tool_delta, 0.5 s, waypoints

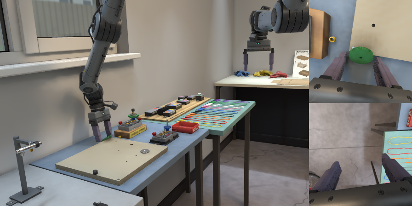R 453 140 1260, 0 100 0, -92 0 40, 94. L -254 411 1230, 14 99 -8, -52 0 -85, 64. Base. Camera 1239, -1 21 98, 100 6 0

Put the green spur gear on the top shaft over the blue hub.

R500500500 L499500505500500500460 B500500500
